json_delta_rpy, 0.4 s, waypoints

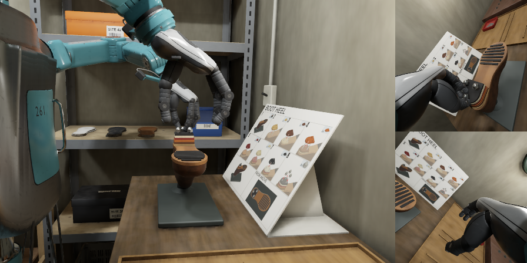R 415 -230 267, 0 0 -100, 100 -10 0, 69, tips 15 5 124, 21 89 126, 4 89 125. L 472 133 201, -1 1 -100, -82 58 1, 11, tips 15 -31 125, 25 -57 126, 6 -57 126. Base. Camera 307 -702 314, 24 96 -15, 97 -24 2

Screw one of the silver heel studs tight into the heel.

{"right": {"position": {"x": -0.5, "y": -1.3, "z": -0.2}, "rotation": {"roll": 0.0, "pitch": 0.2, "yaw": 0.6}, "grip": 0.73, "thumb": {"thumb_x": 0.5, "thumb_y": -0.2, "thumb_z": 0.0}, "index": {"index_x": 0.0, "index_y": 0.2, "index_z": 0.0}, "middle": {"middle_x": 0.1, "middle_y": -0.7, "middle_z": 0.0}}, "left": {"position": {"x": -2.4, "y": -1.5, "z": -2.0}, "rotation": {"roll": -0.6, "pitch": -0.2, "yaw": -36.6}, "grip": 0.00, "thumb": {"thumb_x": 1.4, "thumb_y": -17.1, "thumb_z": -5.1}, "index": {"index_x": -2.6, "index_y": 7.9, "index_z": -3.5}, "middle": {"middle_x": 0.0, "middle_y": 5.9, "middle_z": -3.3}}, "base": {"forward": 0.0, "left": 0.7, "turn_left": 0.0}}
